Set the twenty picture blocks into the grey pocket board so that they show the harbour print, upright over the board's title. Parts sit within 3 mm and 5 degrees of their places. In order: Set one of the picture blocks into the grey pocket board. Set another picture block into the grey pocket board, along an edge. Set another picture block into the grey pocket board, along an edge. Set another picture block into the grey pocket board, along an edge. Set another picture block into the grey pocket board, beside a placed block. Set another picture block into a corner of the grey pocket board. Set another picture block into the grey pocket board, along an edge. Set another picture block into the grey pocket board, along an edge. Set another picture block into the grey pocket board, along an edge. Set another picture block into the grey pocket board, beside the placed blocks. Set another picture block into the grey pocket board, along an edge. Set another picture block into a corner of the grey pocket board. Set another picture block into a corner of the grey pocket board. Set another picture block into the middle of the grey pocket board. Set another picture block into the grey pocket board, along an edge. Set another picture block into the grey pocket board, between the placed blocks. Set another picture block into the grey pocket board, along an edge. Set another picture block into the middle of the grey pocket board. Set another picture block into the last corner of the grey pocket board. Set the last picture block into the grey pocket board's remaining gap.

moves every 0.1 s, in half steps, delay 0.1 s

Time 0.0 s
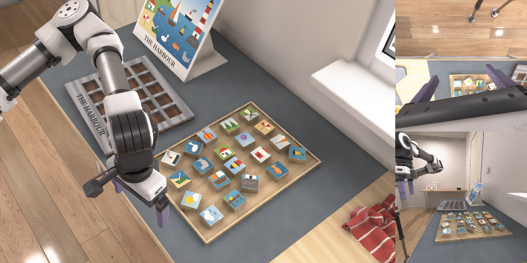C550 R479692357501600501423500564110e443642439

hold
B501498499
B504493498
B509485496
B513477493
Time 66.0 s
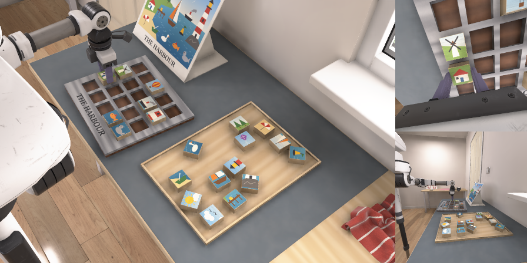C550 R434739505499600501554501416044e373679438

R500506500
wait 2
R500502500500500500510
R500502500500500500504
hold
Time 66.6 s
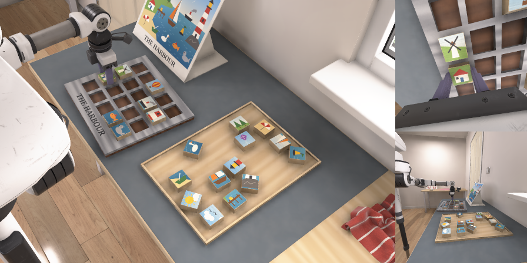C550 R434741505499600501554501416044e373680438

hold
hold
hold
hold
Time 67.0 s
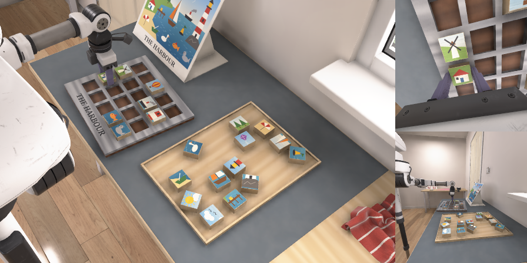C550 R434741505499600501554501416048e373680438

R500486500
R500472502
R498460502
R502456500
R510464488500498500500
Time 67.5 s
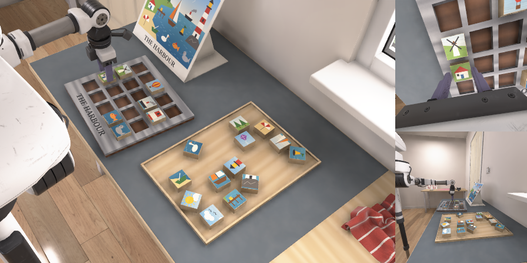C550 R434736505499600501554501416048e373677438

R525474476500494500507
R547484454500486500500
R568490433500480500500
R584494416500476498500e514508510
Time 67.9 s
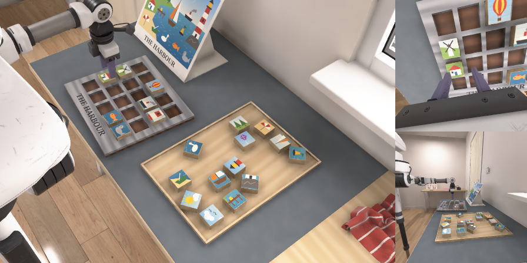C550 R439730500499600501558502418048e373674438

R591494409500474498500
R597498406498474500500
R597500406498474500500
R597502406498474498500
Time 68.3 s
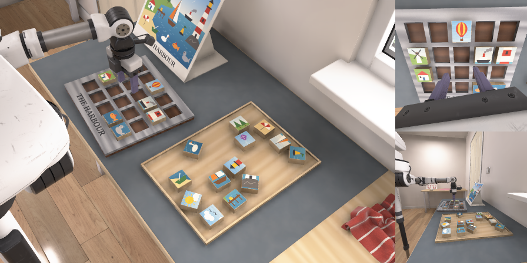C550 R458729482499600501571502430055e377675442

R595502406500474498500
R595506406500474500500
R595508406498474500500
R597510406498472500500
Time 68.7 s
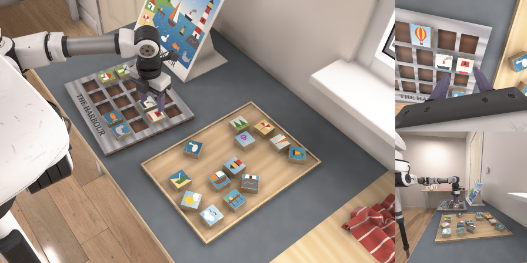C550 R477730462499600502583502444055e388675449

R595512406500472498500
R587514411500474498500e598516529
R579516421498478500500e593518524
R558522442498484500500e573516515
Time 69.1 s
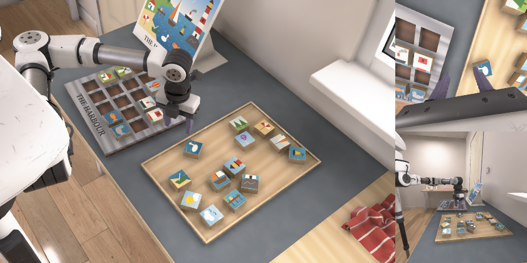C550 R497732443499600501592501461055e408677456

R537522464500490500500e546514507
R516516483
hold
hold
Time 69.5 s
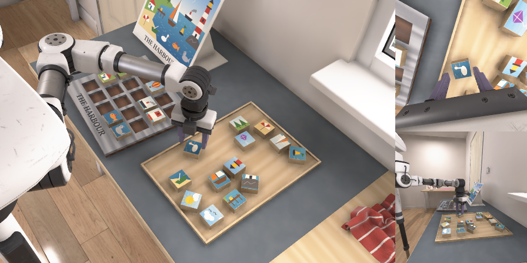C550 R506736434499600501595501469055e419680458

hold
R500508500
R500518500500498498500
R500528500
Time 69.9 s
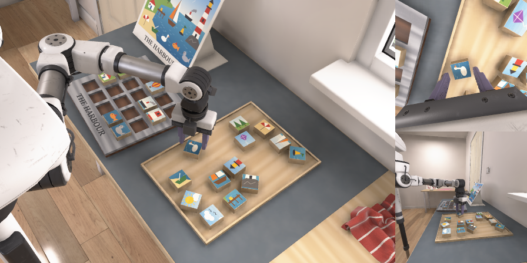C550 R506737434499600501595501469055e419680458

R500530500
R500520498
R500508500
hold
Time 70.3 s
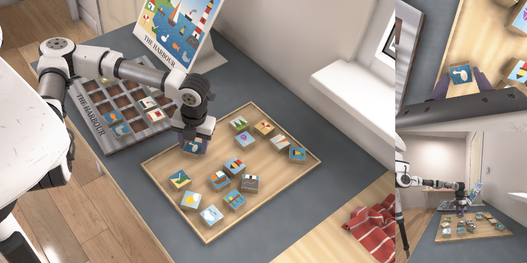C550 R506742434500600501595500470055e419683458

R500500500500500500479
hold
hold
hold
hold
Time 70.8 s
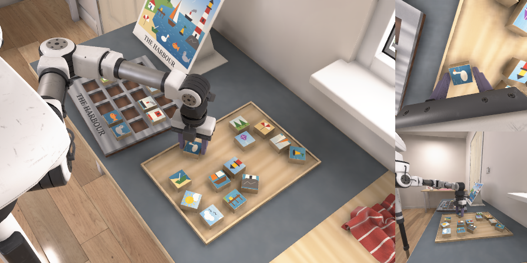C550 R506743434500600501595500470046e419683458

hold
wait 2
R500486500
R500472500
R500456502
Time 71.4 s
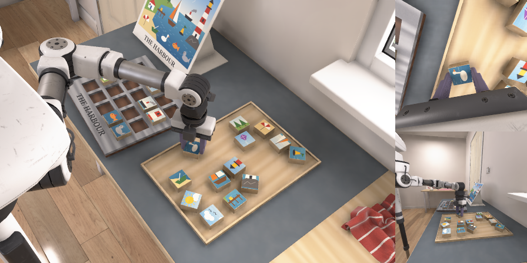C550 R506742434500600501595500470044e419682458

R498452502500502502500
R489458506500510502500
R478470512500522500500
R455480525498542500500
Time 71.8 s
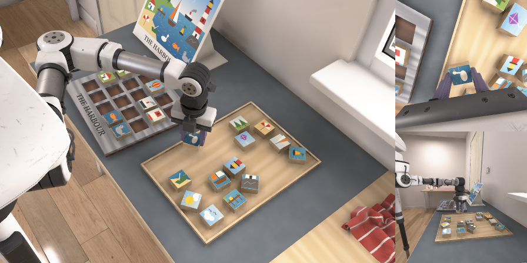C550 R505733435499600501594501467044e418677458

R435484538500562500500
R418488547500576500500e403502475
R411490550500584500500
R409494551500586500500
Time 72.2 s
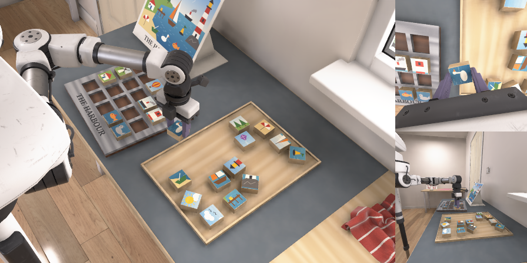C550 R493729442500600501574501433044e403676455

R409496551500588500500
R409496551500588500500
R409498553500588502500
R409500553500588502500e429504450
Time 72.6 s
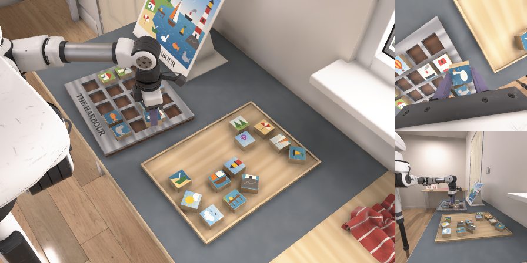C550 R473728452500600500520500402044e383675446

R409504551500588502500
R409506551500588500500
R409506551500586500500
R414510548500582500500
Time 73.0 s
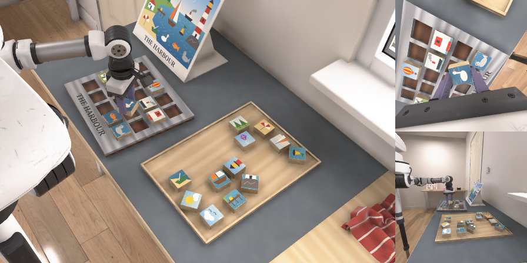C550 R454729463499600500459500409044e369676435

R424512542500574502500
R444516531500554502500
R465522520500534500500
R485532508500518500500
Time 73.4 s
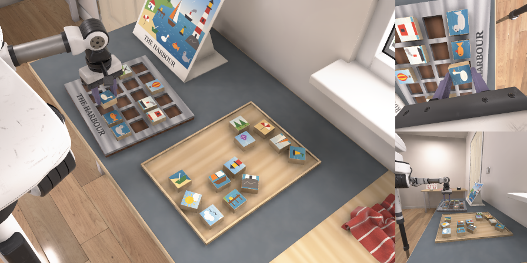C550 R439731471499600500420499440044e361677427

R496538503
R500526500
hold
hold
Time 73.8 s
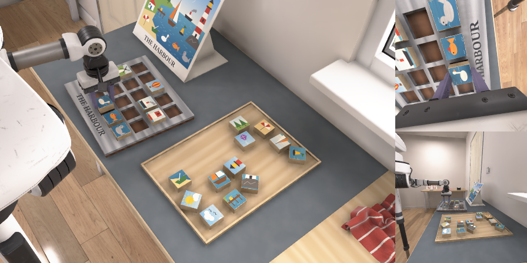C550 R437737473498600500415499447044e360679426

R502500500
hold
hold
hold
R502504500
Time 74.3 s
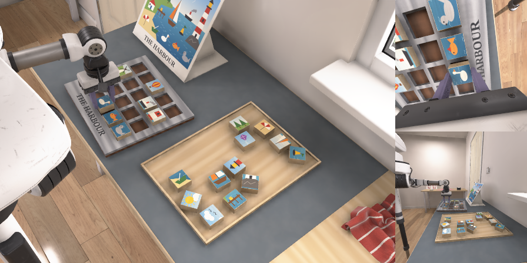C550 R437738473499600500415499447044e360679426

R502508500
R502510500
R500512500
R500512500
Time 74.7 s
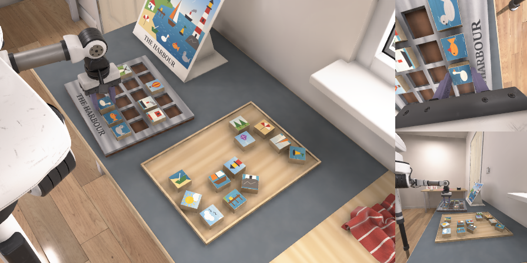C550 R437739473499600500415499447044e360680426

R500512500
R500508500
hold
hold
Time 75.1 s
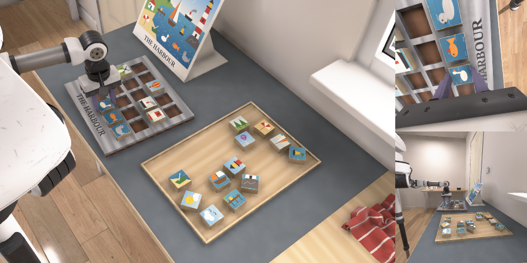C550 R437741473499600500415499447044e360681426

R500502500500500500510
R500502500500500500504
hold
hold
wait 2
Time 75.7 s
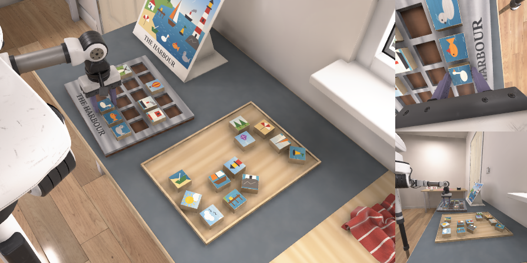C550 R437741473499600500415499447048e360681426

hold
R500486500
R500472500e500494500
R498460500
R500458500
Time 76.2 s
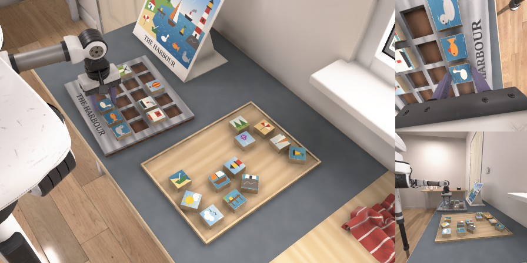C550 R437739473499600500415499447048e360680426

R509466491
R523476476500498500507
R543484453
R562488430500498500500
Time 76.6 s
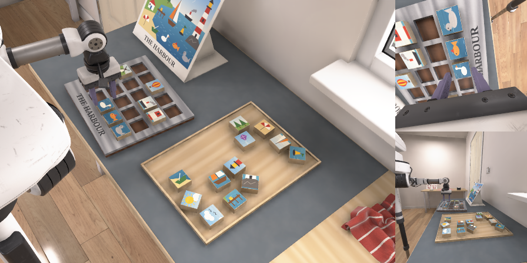C550 R439731470499600500416499446048e361677426

R574492414500498500500
R580494406e541504542
R584494404498496498500
R586496402
